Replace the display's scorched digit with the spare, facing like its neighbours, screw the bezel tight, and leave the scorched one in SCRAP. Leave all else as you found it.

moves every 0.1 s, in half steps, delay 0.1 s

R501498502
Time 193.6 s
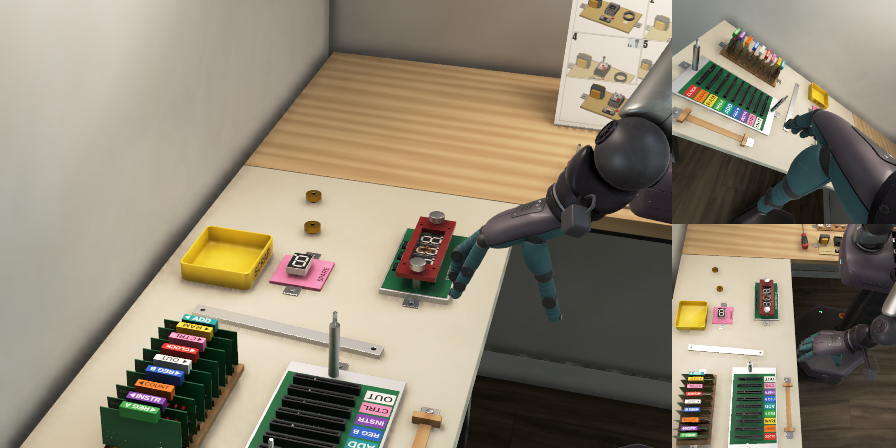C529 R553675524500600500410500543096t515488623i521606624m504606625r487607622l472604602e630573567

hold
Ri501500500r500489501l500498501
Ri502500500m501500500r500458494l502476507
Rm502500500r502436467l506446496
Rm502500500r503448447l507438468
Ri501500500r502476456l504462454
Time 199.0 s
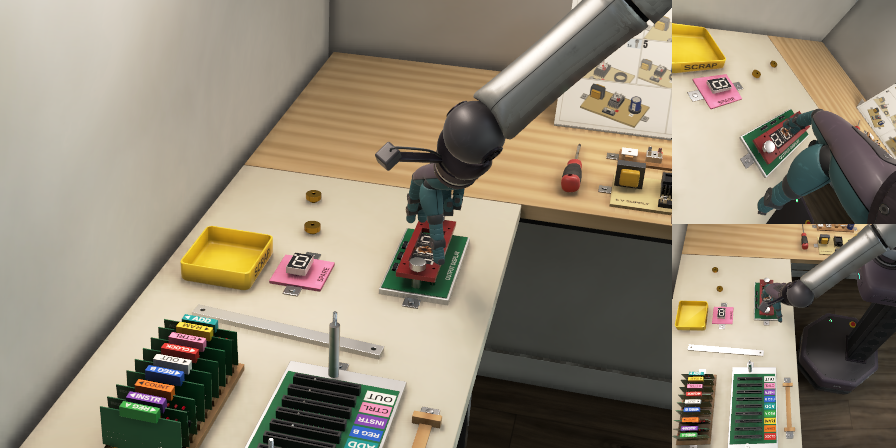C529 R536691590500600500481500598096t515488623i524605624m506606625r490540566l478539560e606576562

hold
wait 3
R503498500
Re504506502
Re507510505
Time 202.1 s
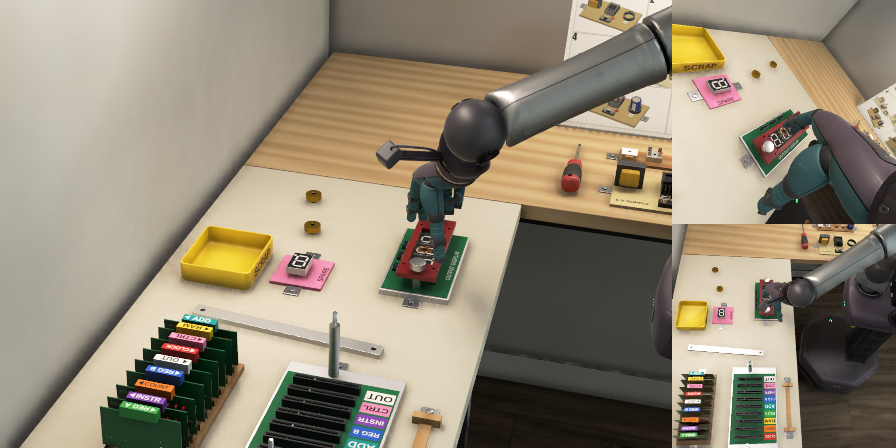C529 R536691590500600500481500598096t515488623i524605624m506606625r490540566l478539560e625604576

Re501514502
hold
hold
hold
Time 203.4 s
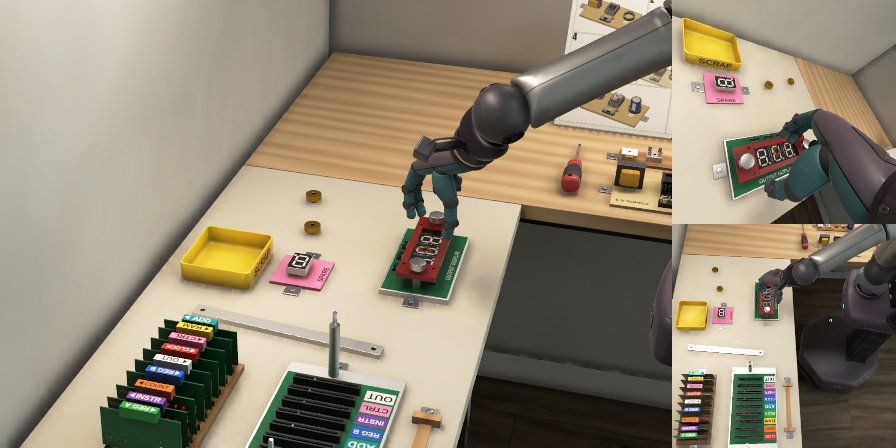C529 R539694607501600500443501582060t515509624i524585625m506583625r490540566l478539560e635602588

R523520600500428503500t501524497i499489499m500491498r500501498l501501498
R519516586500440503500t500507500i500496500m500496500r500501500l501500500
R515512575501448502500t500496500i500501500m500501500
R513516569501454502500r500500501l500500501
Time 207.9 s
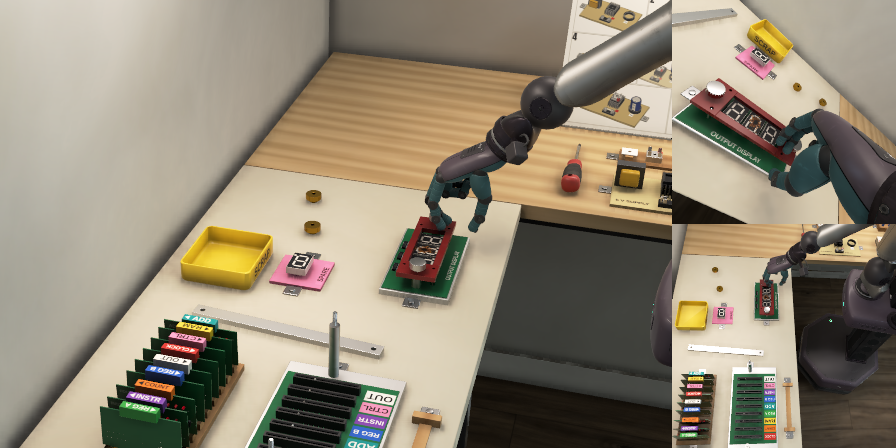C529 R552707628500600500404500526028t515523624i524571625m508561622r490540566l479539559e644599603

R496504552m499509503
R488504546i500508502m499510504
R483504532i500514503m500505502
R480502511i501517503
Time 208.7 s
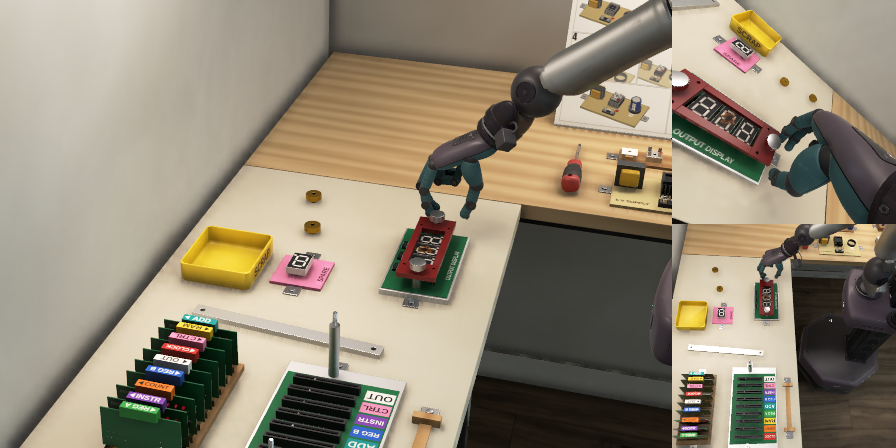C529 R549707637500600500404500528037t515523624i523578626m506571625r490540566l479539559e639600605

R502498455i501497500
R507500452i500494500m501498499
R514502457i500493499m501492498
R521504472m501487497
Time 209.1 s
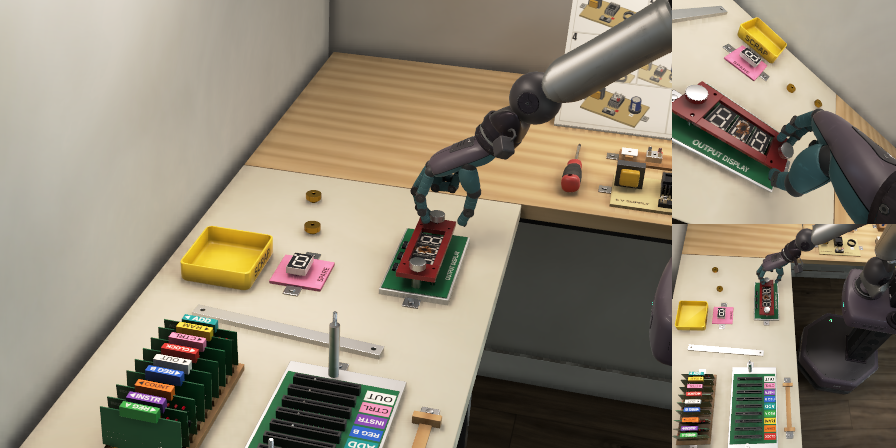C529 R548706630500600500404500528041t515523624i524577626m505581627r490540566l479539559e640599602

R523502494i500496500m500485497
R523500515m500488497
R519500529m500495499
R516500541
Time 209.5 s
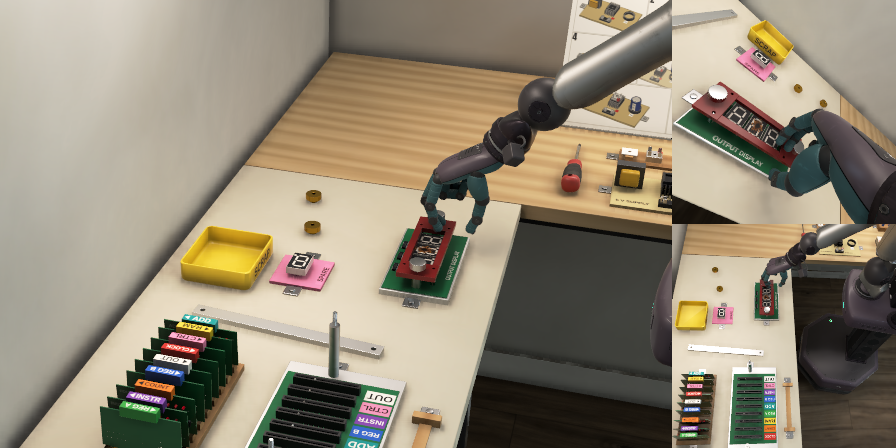C529 R551707627500600500404500527032t515523624i524571626m507569625r490540566l479539559e643599602

R512500555m498499500
R504502561m498505502
R496504552m499510504
R488504546i500508501m499510504
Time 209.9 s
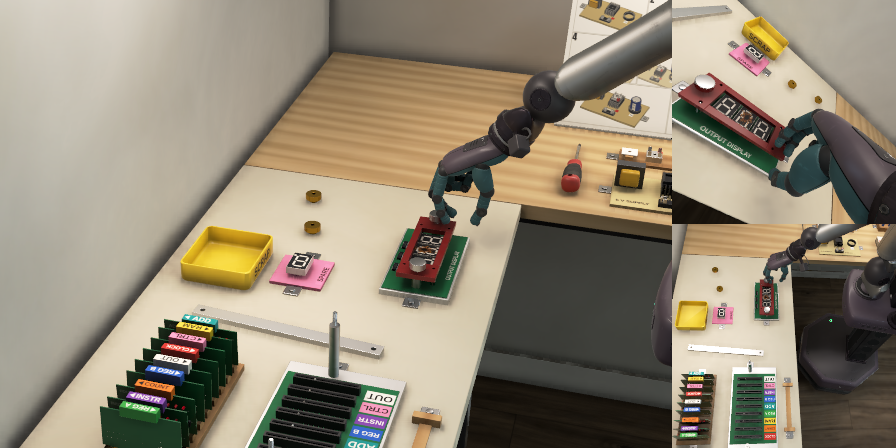C529 R553706633500600500404500526025t515523624i525564625m506561622r490540566l479539559e644599603

R483502532i500514502
R479502512i500516503m500502500
R481502492i501518503
R483502473i501515502
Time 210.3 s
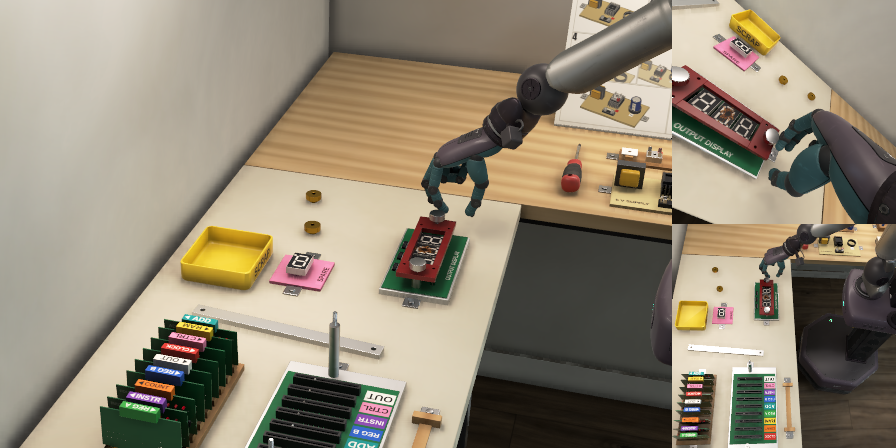C529 R551706639500600500404500528030t515523624i522565624m506571626r490540566l479539559e640599605

R488500460
R494498455i501502500
R500498453i501498500
R507500452i501493500m501498500
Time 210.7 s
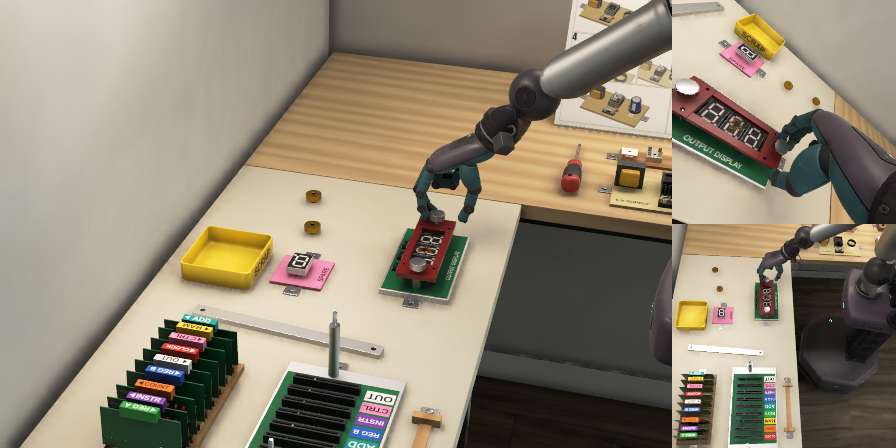C529 R548706634500600500404500528039t515523624i523580626m505573626r490540566l479539559e639600603

R514502457i500492499m501492498
R521504472i500493499m502487498
R525502492m500485497
R523502512m500487497
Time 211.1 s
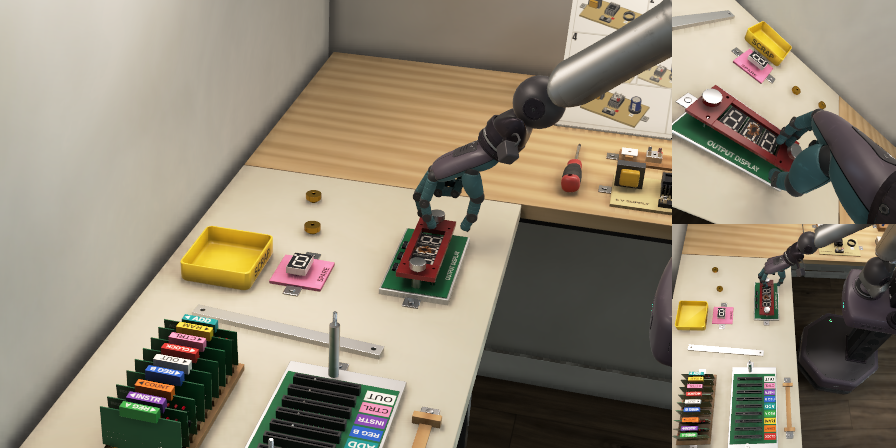C529 R549706627500600500404500527037t515523624i524572625m507577626r490540566l479539559e642599601

R517500527m499495498
R514500543m499497499
R512500555
R506502560m498506503
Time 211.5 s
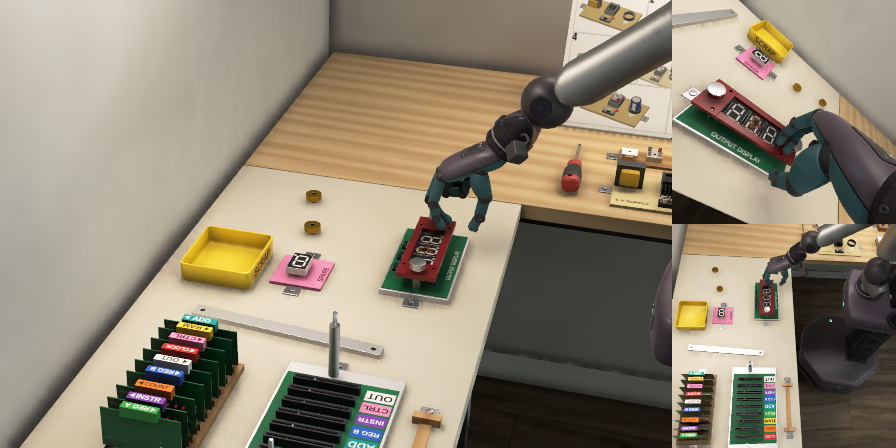C529 R552706628500600500404500526028t515523624i524571625m508562622r490540566l479539559e644599602

R496504552m499510504
R488504546i500507502m499510504
R481504534i500513503m500505501
R480504511i500516503
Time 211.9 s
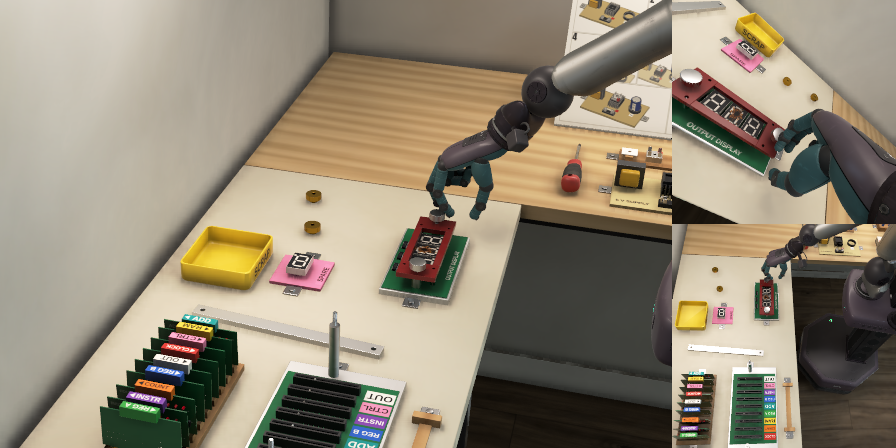C529 R553706637500600500404500527026t515523624i523559623m506569625r490540566l479539559e642599604

R480502491i500517503m501500500
R483500473i501513502
R486500465
R481502474
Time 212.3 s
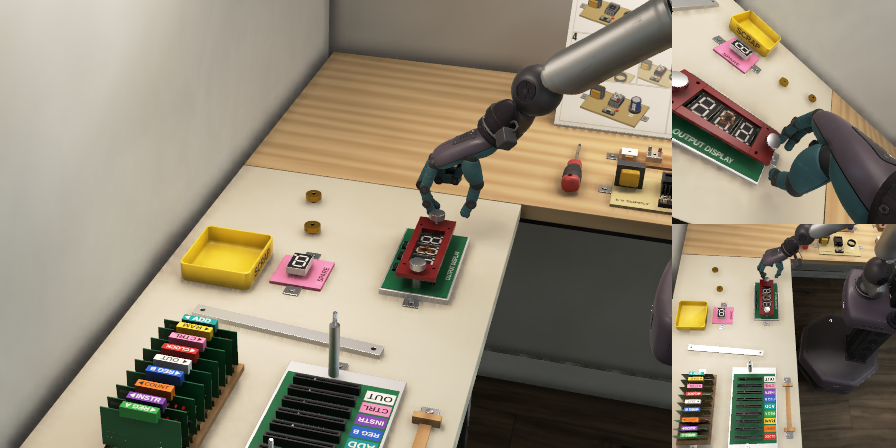C529 R549706637500600500404500528036t515523624i523578626m506571625r490540566l479539559e639600604

R474506490i501497500
R476506499i500493499
Ri500492499
hold
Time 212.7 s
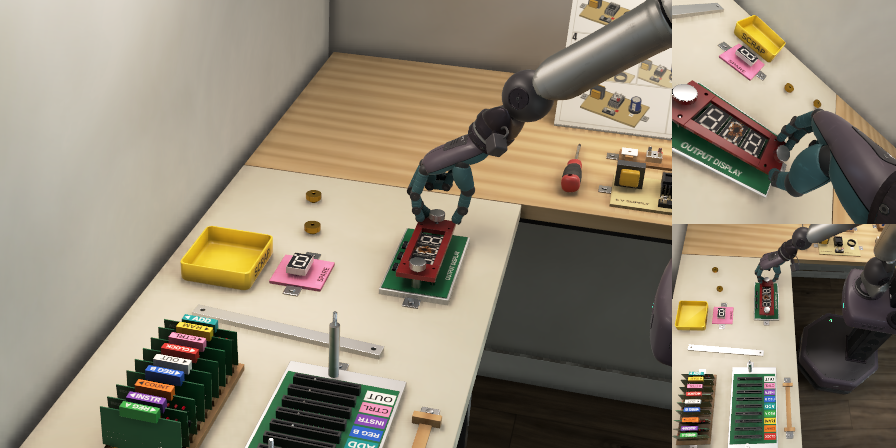C529 R545707634501600500404501528036t515523624i524577626m506571626r490540566l479539559e636600603

hold
hold
R501496502t500504500i500494500m500494500
R501494502500498500500
Rt500504500i500494500m500494500
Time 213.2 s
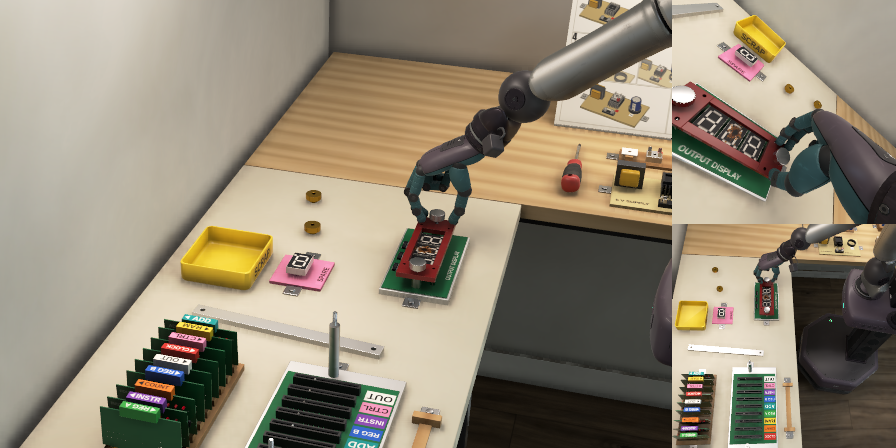C529 R545707634500600500404500528032t515523624i524570626m507570626r490540566l479539559e635600603

Rt500504500i500494500m500494500
R503498500500498500500t500504500i500494500m500494500
R503498500500496500500t500504500i500494500m500499500
R503498500500492500500t500502500i500499499m500500499
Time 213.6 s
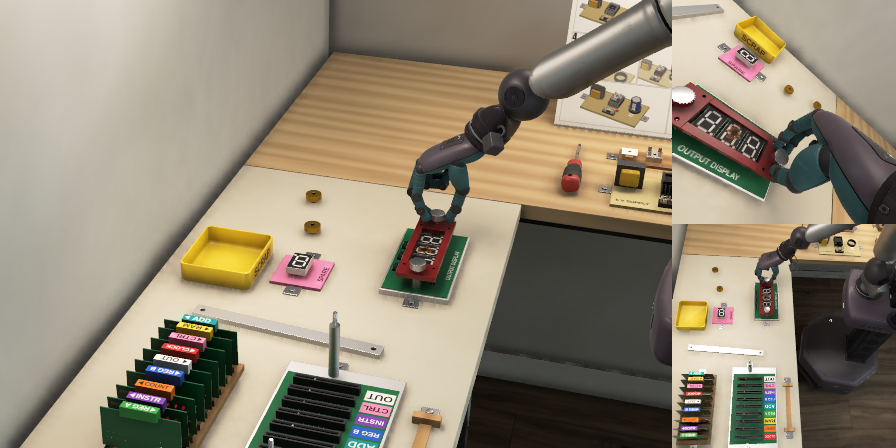C529 R544707634500600500404500527019t515528624i524563626m507563626r490540566l479539559e636600604

R503498500498488501500t500506498i499496498m500495497
R503498500500474500500t501512497i498493498m499491497r500500497l501500497
R504496502500456500500i498492498
R503496500500434500500r500500497e491506536
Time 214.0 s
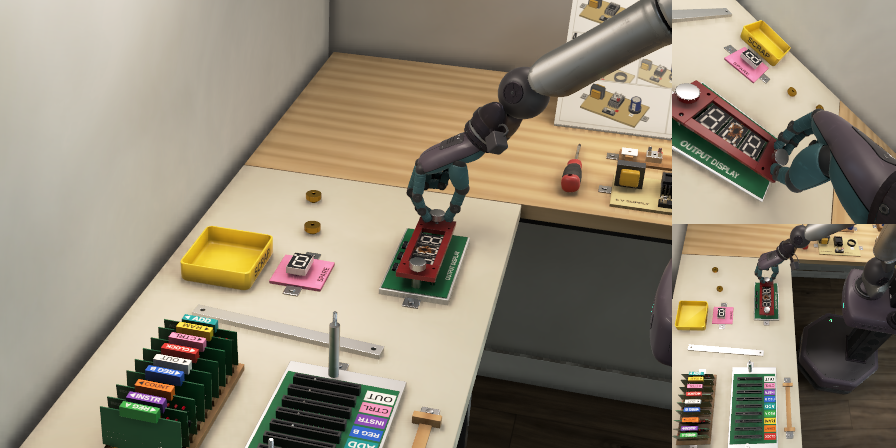C529 R544707634501600500402501520017t516530624i524562625m506562625r490540565l479539559e636600606

R503496500498416501500t500512496i499492497r500500497l501500498
R503496500498402501500t499513496i499490497m500491497l501500498
R503496500498386501500t500515495m500491496r500500497l500500498
R503496500498370501500r500500497l500500498
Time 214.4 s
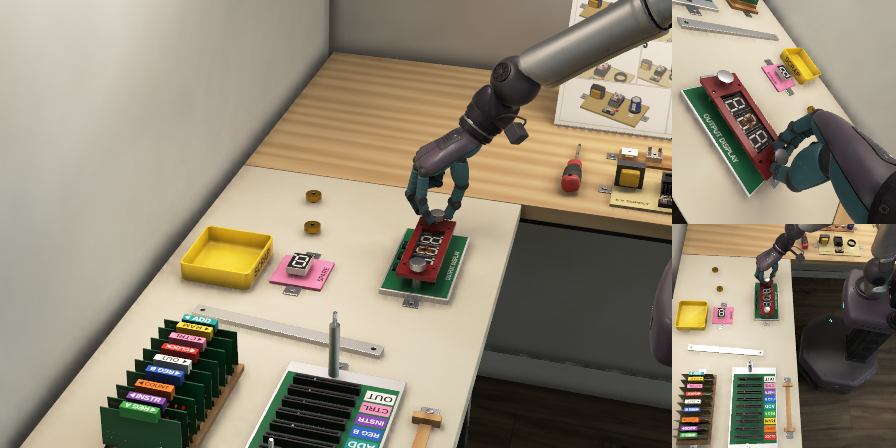C529 R544707634501600500403501476016t516530624i524561626m506561626r490540561l479539555e633602612

R503496500498358501500l500500498
R503496500498352501500t500516495r500501497l500501498
R504496502497352500500e410558561
R504496502499352498500
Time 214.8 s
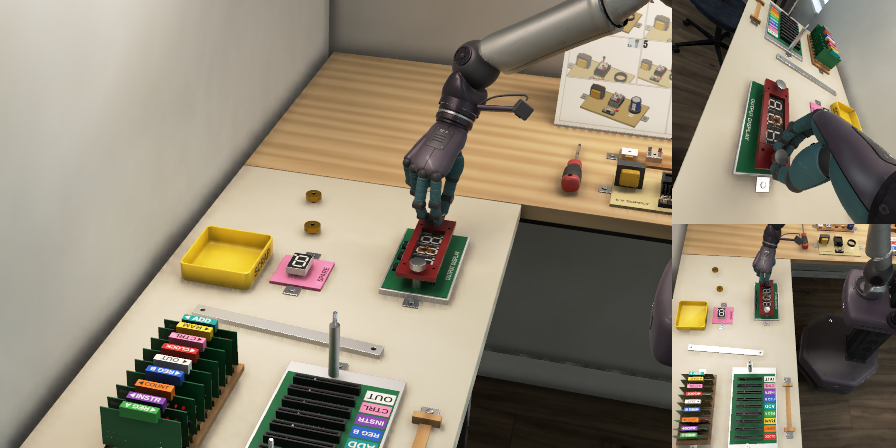C529 R544706634500600501449501414016t516530624i524560626m506561626r490540558l479540553e621608625

R503498500499352498500r499501499l500501499
R503496500500360500500
R503496500499402498500
R503496500499448498500r500502499l500501499
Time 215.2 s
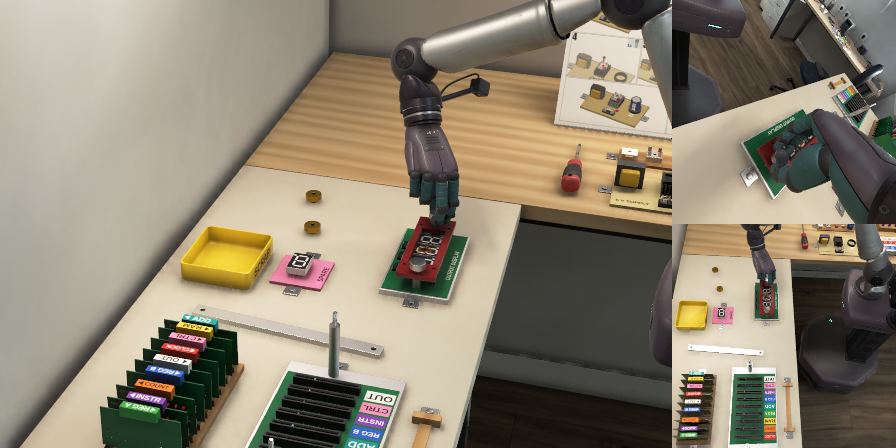C529 R544707634499600500532500405016t515530624i524560626m506561626r490541557l478541552e607618632

hold
hold
hold
hold
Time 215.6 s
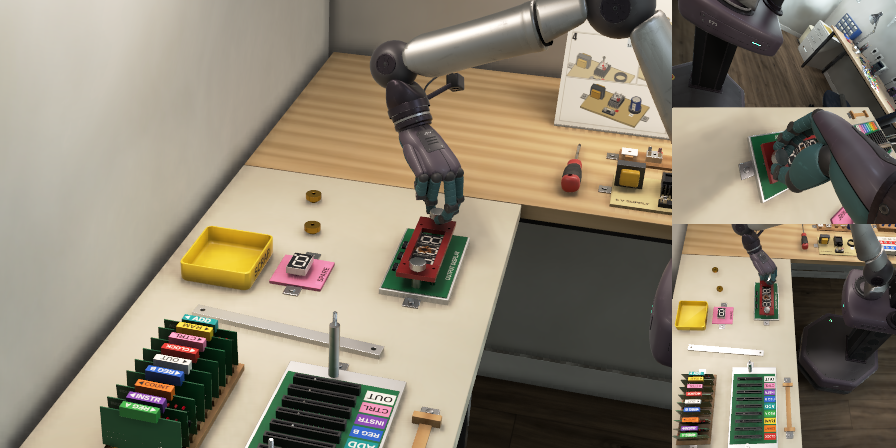C529 R545706634500600500553500415015t515530624i524560626m506561626r490543556l478542551e604620632

hold
R503500500t501512497i498494498m500494498
R503500500501498502500t500504499i499498499m500498499
Rt500499500i500501500m500501500
R501496502500500500500t500497500i501503500m500503500
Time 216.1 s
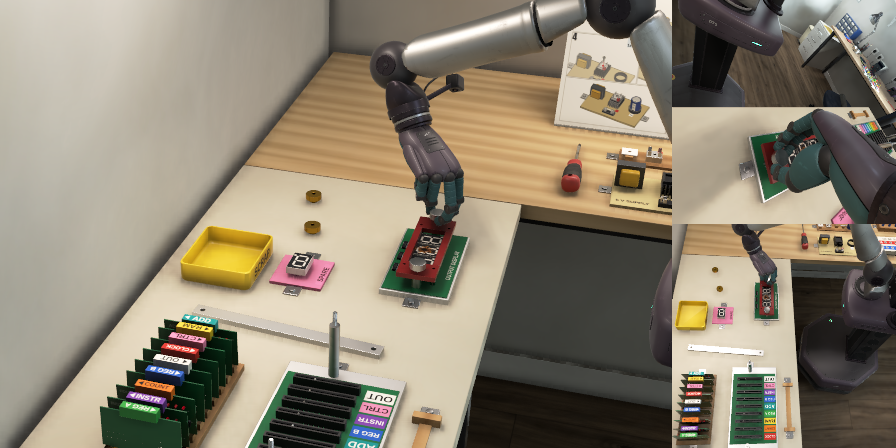C529 R545706634500600500553500415017t515529624i524561626m506562626r490543556l478542551e603620632

R501486502500514500500t500495500i500505500m500505500
R500476497500536500500t500492500i500511500m500510500r500498504l500498504
R498470481500570500500t500495500i499508500m500507500r500499503l500499503
R492470462500600500500t500498500r500498507l501498506e556450467
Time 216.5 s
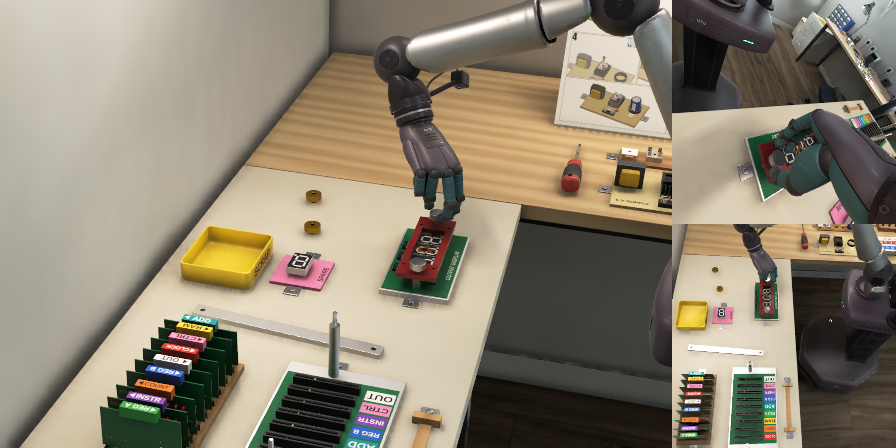C529 R544704634500600500543500410031t515523624i524569626m506569626r490542558l478541553e605619632

R484478430500618500500r500500504
R474486402500626500500r500500504l500500503
R469494383500628500500i500499500r500500502l500500502
R468498379498628501500r500500502
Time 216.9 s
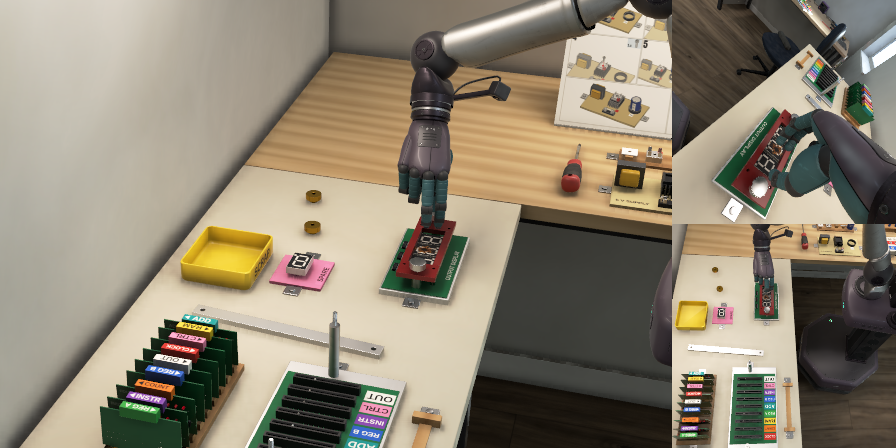C529 R541701622501600500477501403034t515522624i524571626m506571626r490541563l478540557e615610624

R471502386500626503500l501499502
R476504398500622503500r500500501
R483508426500608503500r500499501
R490512456500592503500
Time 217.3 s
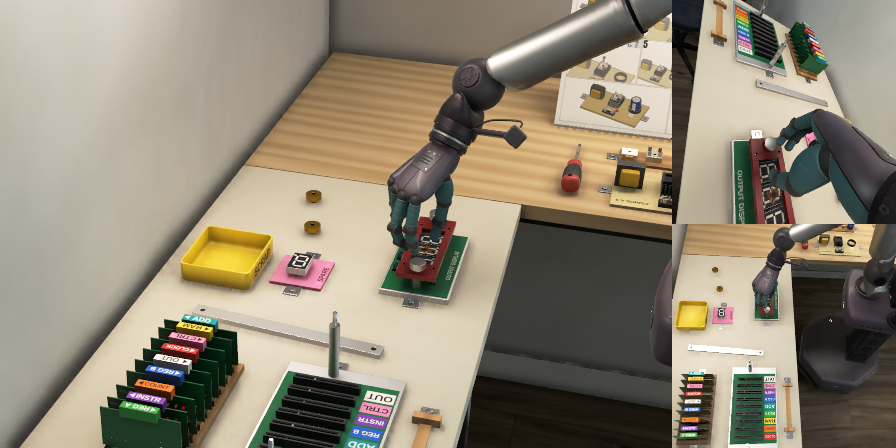C529 R536702603501600500418501443034t515522624i524570626m506571626r490541565l479539559e628603611

R496516480501580502500r500499501
R500516490501572502500
R499514493501568502500
R502514496500564503500
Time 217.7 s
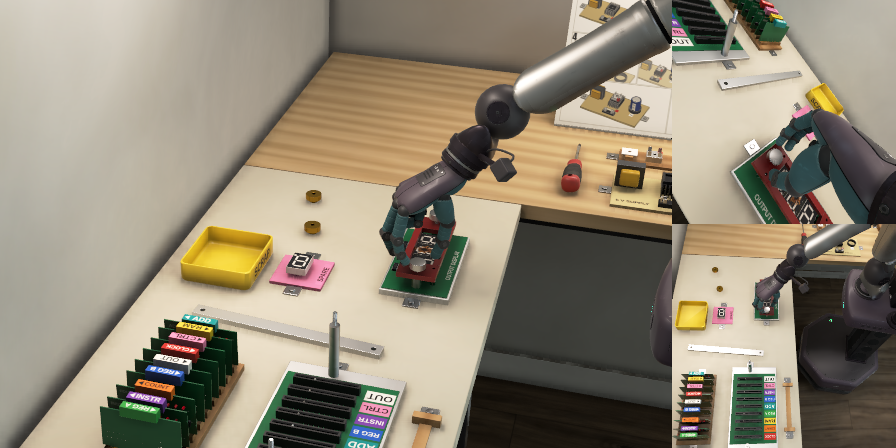C529 R535705599501600500401501487033t515522624i524570626m506571626r490540566l479539559e633601603

R500512497500562503500
R502512499500556503500e497510433
R500506500501540502500e497508456
hold
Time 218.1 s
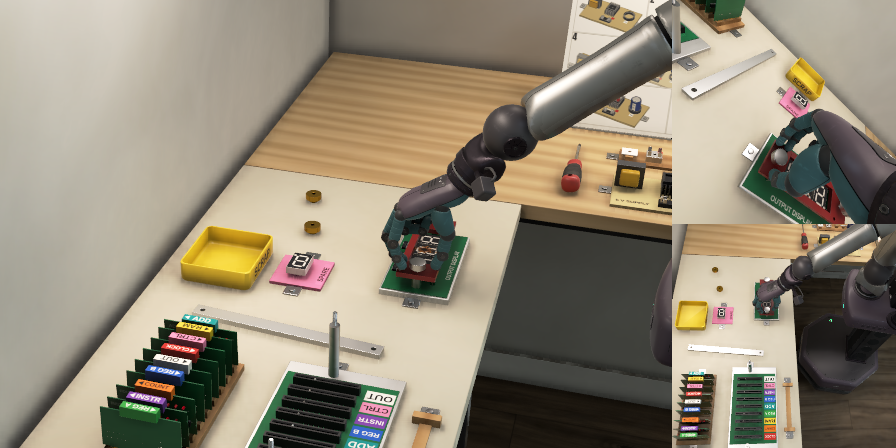C529 R535707599500600500402500521033t515522624i524570626m506571626r490540566l479539559e633602591

R500498503500508500500
R501498502
hold
hold
R512498498
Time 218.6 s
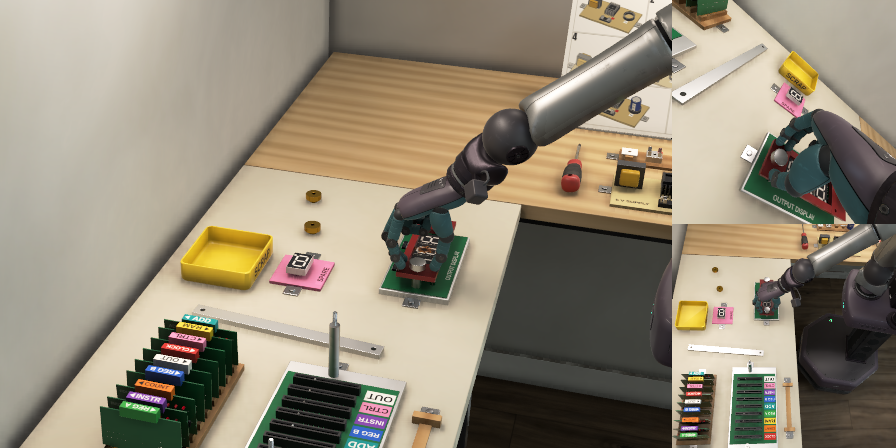C529 R534707599500600500404500527033t515522624i524570626m506571626r490540566l479539559e632602589

R523498494
R527498483
R521498469
R515500462m501498499
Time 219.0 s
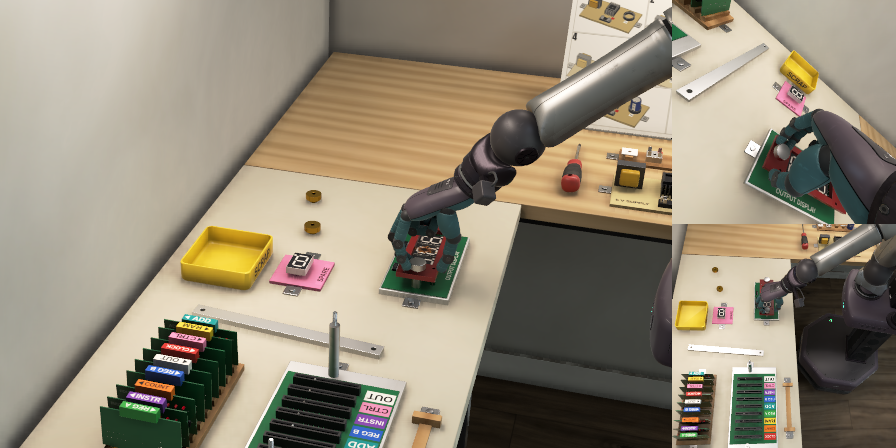C529 R537707597500600500404500527036t515522624i524573626m505574626r490540566l479539559e635602589

R515500459m501494498
R520502471m501489498
R524502485m500487497
R524502507m499487497
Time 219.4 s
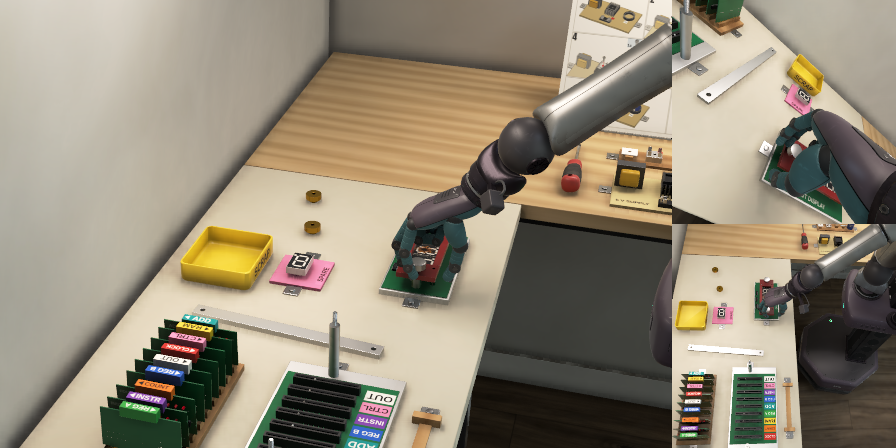C529 R539707591500600500404500527036t515522624i524571626m507577627r490540566l479539559e637602587

R521500522m499490497
R516500539
R515500553
R508502560m499502501
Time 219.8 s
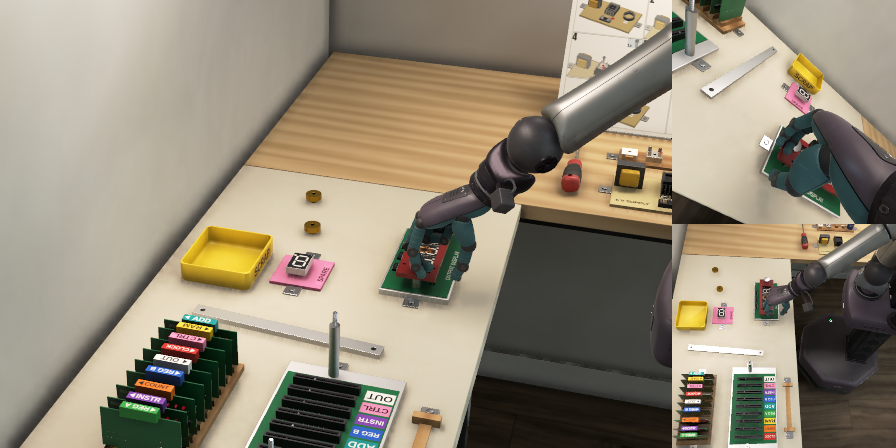C529 R542707593499600500403499526028t515522624i524571626m507560621r490540566l479539559e639601589

R499504552m499508504
R491504549i499506501m499509504
R485504538i500513502m500507502
R481502518i501517503
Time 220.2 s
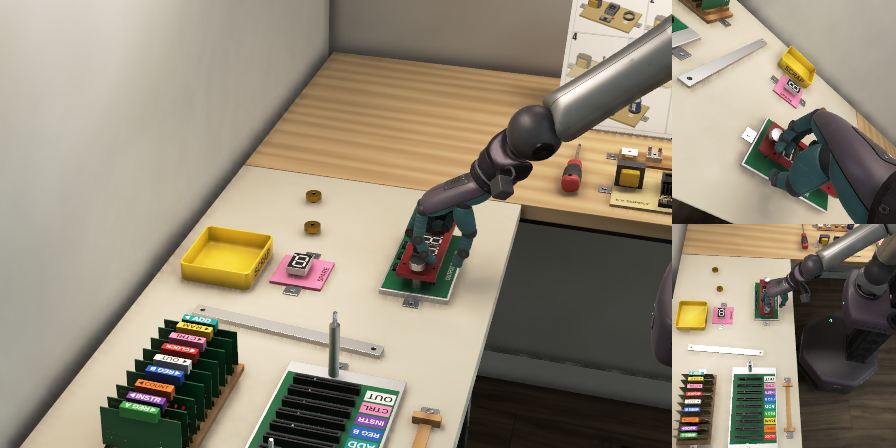C529 R542707602500600500404500527026t515522624i523559623m506568625r490540566l479539559e639600592

R480502498i501517503
R483500480i501512502
R486498467
R491496458i501501500
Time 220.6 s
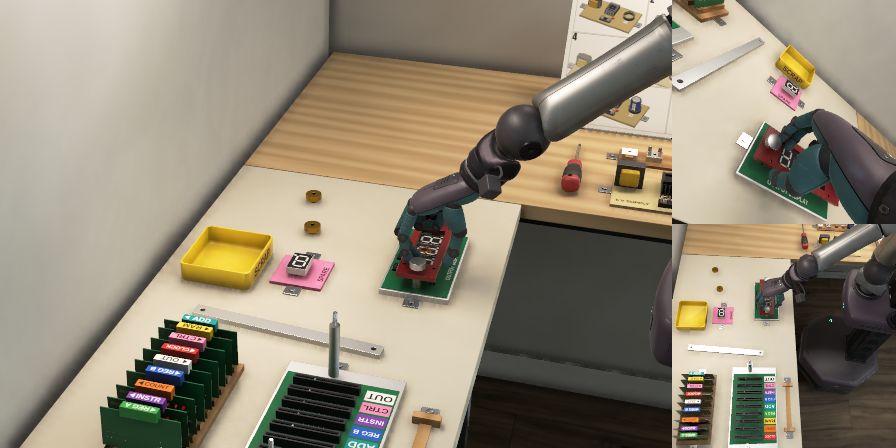C529 R539707601500600500404500527037t515522624i523579626m506571625r490540566l479539559e636601592

R499498454i501497500
R504498455i500496499
R512500454i500494499m501495499
R517502468i499494499m501489498
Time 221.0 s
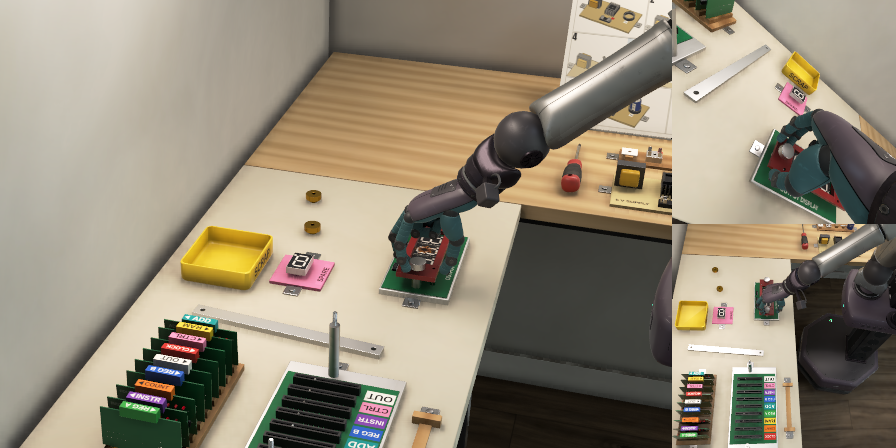C529 R538707595500600500404500528041t515522624i524576626m506581627r490540566l479539559e636602588

R524502485m501486498
R524500507m500488498
R522500523i500499500m499493498
R515500537
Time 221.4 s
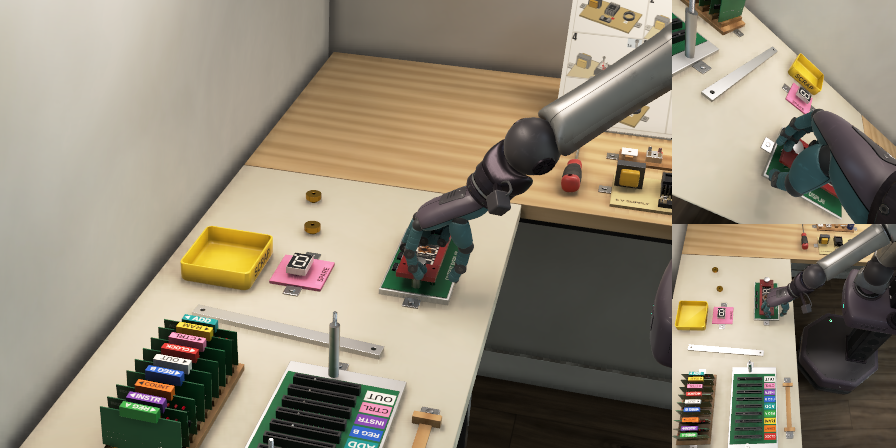C529 R541707591500600500404500527032t515522624i523571625m508569625r490540566l479539559e638601588

R514502551m499498499
R508502560m499503501
R500504554m499509504
R492504550i499505501m499510504
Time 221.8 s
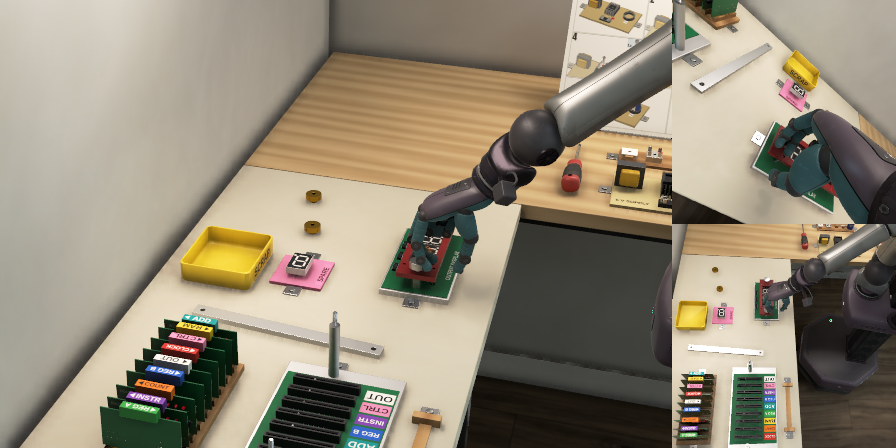C529 R543706597499600500403499526025t515522624i524563624m506562622r490540566l479539559e640601591

R485504538i500512503m499507503
R481502518i501516504m500503501
R480502498i501517503
R481500480i501514502
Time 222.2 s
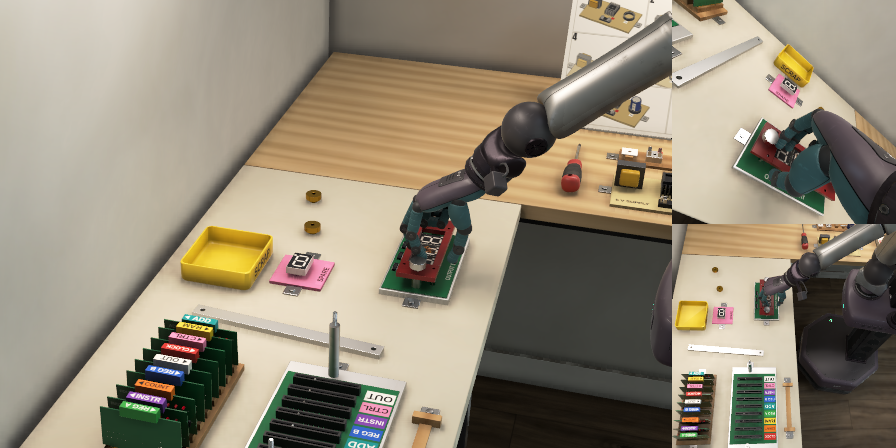C529 R541707603500600500404500527032t515522624i523569625m506571626r490540566l479539559e638601593

R485498466
R483498470i501502500
R477502488i501498500
R476504499i500494499
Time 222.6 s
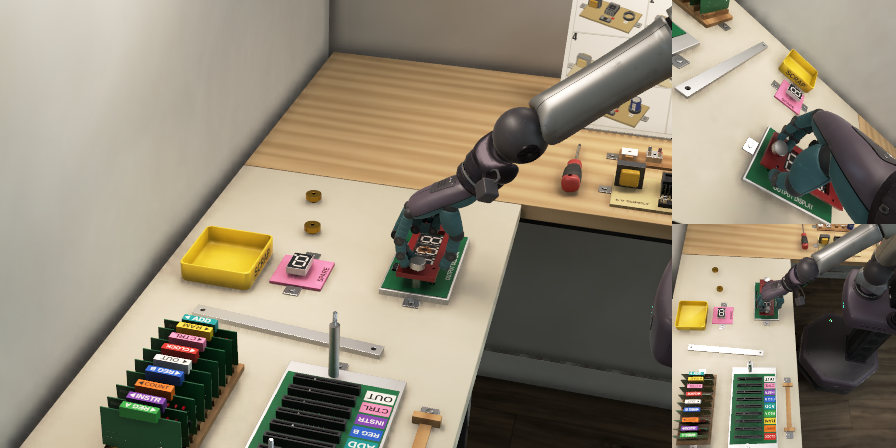C529 R537707599500600500404500527038t515522624i524579626m506571626r490540566l479539559e636601590

R483502504i500493499m501499499
Ri500494499
hold
hold
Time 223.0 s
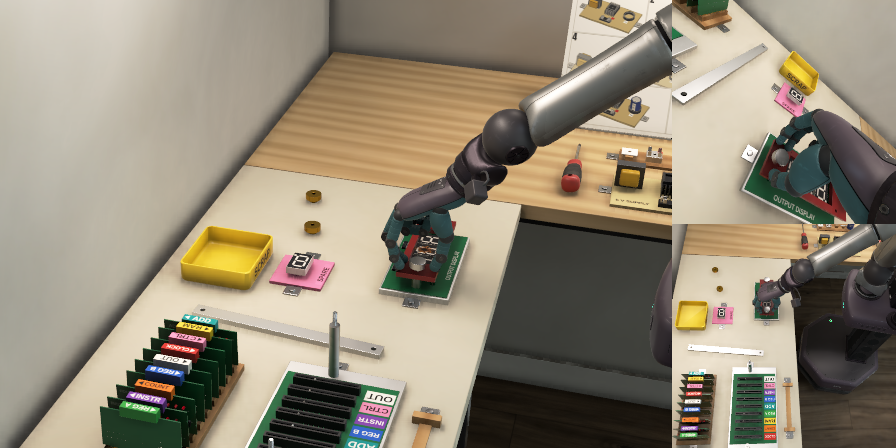C529 R534707599500600500404500527034t515522624i524571625m507570625r490540566l479539559e632602589

R506498501
R516496497
R526494491
R526494478
R519496466
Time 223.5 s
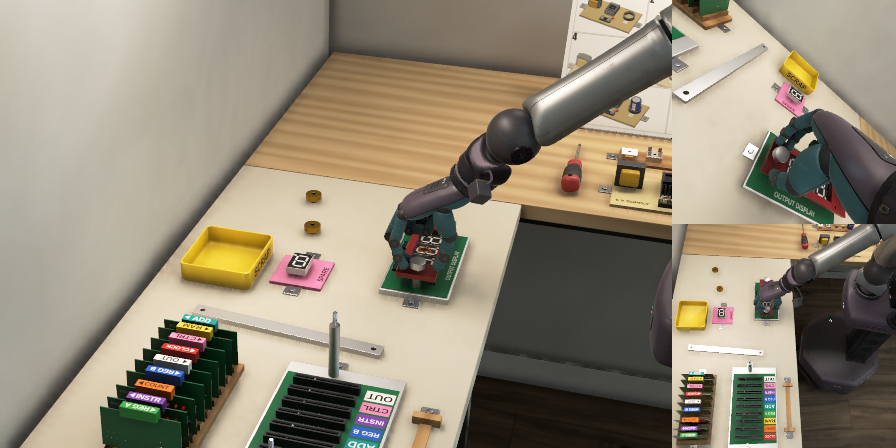C529 R536707598500600500404500527033t515522624i524571625m507571625r490540566l479539559e634602589

R515498459
R518500462i499498500m500492499
R521502475m500488498
R523502494m499486498
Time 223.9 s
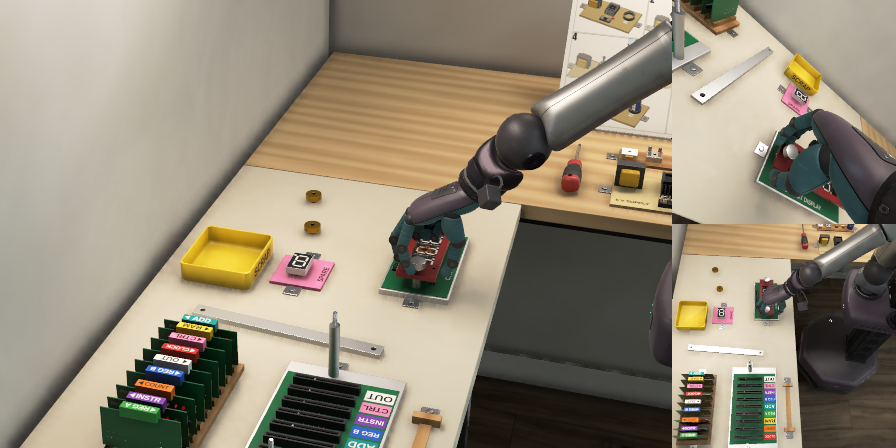C529 R538706593500600500404500527038t515522624i524571625m507580627r490540566l479539559e637602588

R521502513m499487497
R519502529m499492498
R514500543
R512502555m498500500
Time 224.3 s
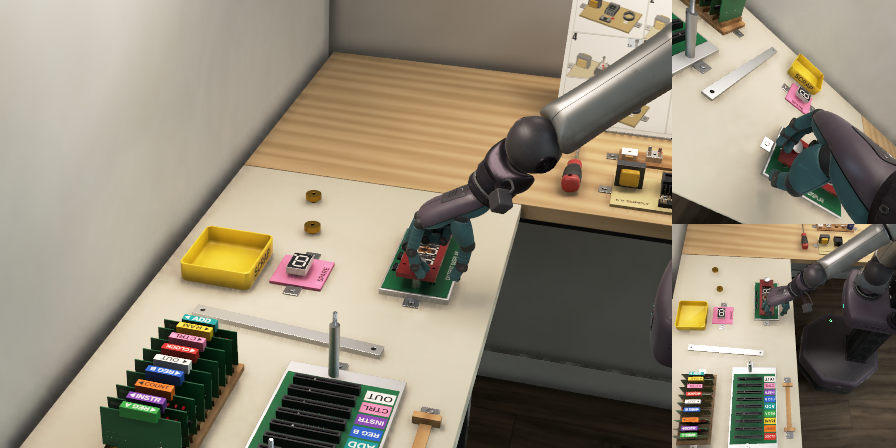C529 R541706592500600500403500526030t515522624i523570625m507565624r490540566l479539559e639601589

R505504556m499506502
R498504554i500503500m499509503
R488504546i500509502m499509503
R483502532i500515503m500506502
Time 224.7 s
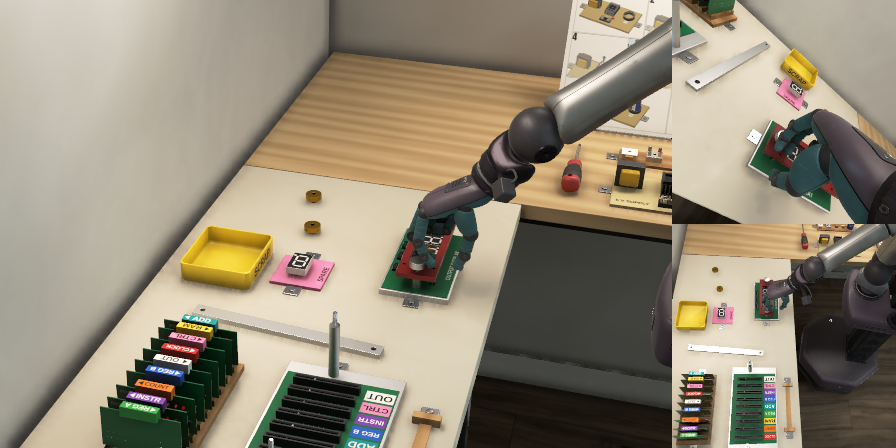C529 R543706599500600500403500526025t515522624i523559623m506565624r490540566l479539559e640600592

R479502509i501517503m501503501
R481500490i501517503
R484498474i501509501
R489496462
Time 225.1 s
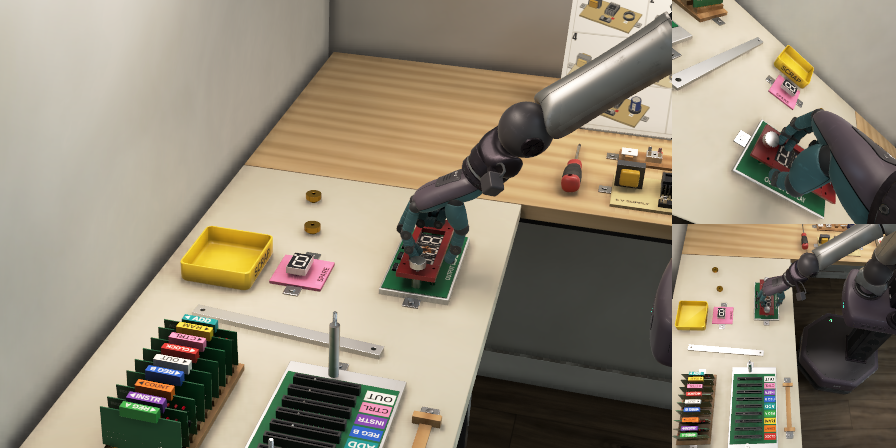C529 R540707603500600500404500527036t515522624i523576626m506571625r490540566l479539559e637601592

R496498457i501499500
R502498455i501497500
R507500455i500494499e508502475
R511502460i500493499m501492498
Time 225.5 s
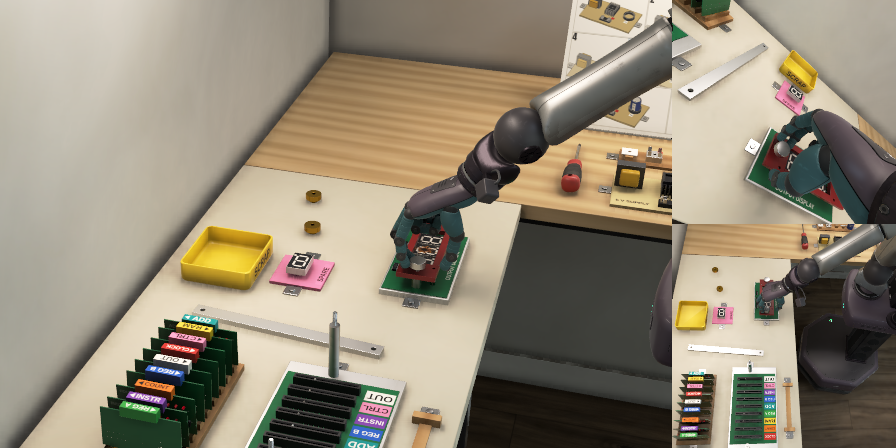C529 R538706597500600500404500528040t515522624i524578626m505577627r490540566l479539559e636601589

R495502481m501488497
R475500508i500497500m500486497
R472502536m500490498
R485506551500506500500
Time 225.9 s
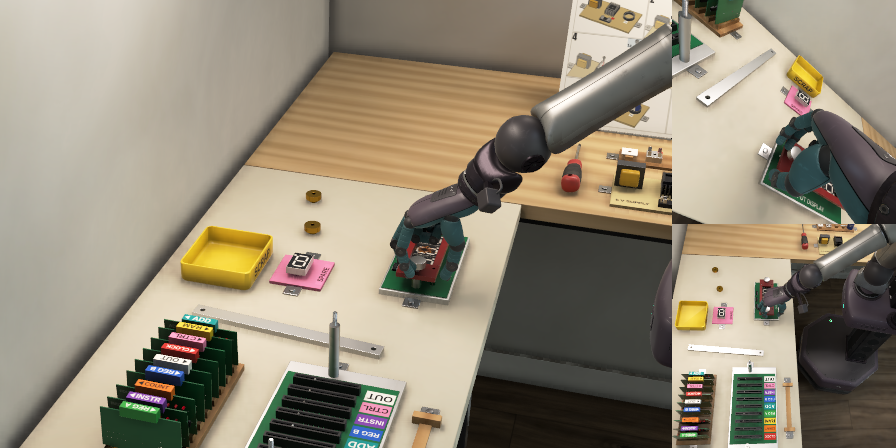C529 R537706592500600500404500527033t515522624i524571625m507570625r490540566l479539559e635602586

R499506543500528500500
R505504525500554500500
R502500506500572500500m499501500e489526411
R501496502501592502500m499504501
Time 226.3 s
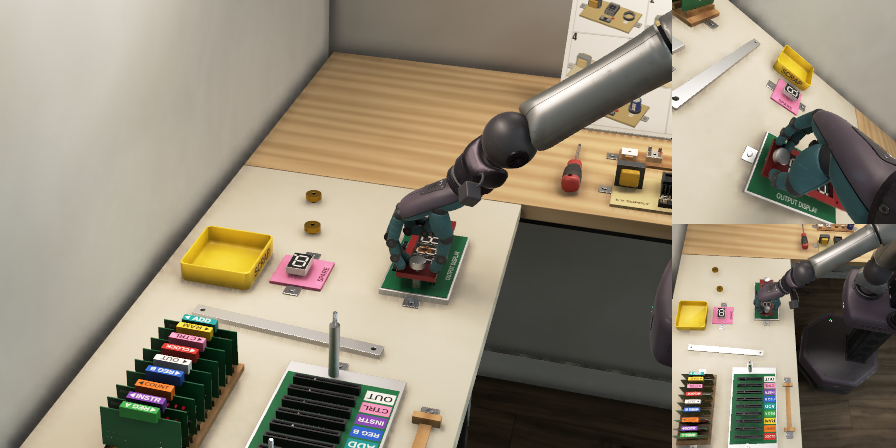C529 R535708599501600500408501539031t515522624i524571626m507566624r490540566l479539559e632604583

R500494503501614502500m500505501e465552389
R501494502501632502500
R501496502501640502500
R503498500502642499500
